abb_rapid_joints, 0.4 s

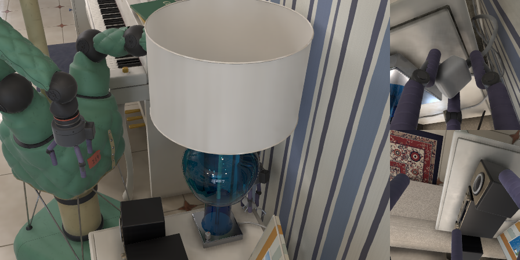R joints 3 -20 28 126 -27 48 16, 305 -241 299, 0 0 -100, 0 100 0, 102. L joints 3 73 -4 70 -11 30 -33, 698 99 32, 18 -24 -95, 61 79 -8, 39. Torso joints 66. Camera 1009 -871 1070, -38 71 -59, 88 48 1
T_ROB_R: MoveAbsJ [2.6,-20.1,28.1,126.5,-27.4,48.0,16.4], vmax, fine, tool0;
T_ROB_R: g_MoveTo 101.9;
T_ROB_L: MoveAbsJ [2.7,72.7,-3.8,70.4,-10.7,30.1,-33.2], vmax, fine, tool0;
T_ROB_L: g_MoveTo 39.4;
Set_torso [66.0];

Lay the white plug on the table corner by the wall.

T_ROB_L: MoveAbsJ [2.9,72.9,-3.1,70.9,-13.6,31.6,-30.2], vmax, fine, tool0;
T_ROB_L: g_MoveTo 57.6;
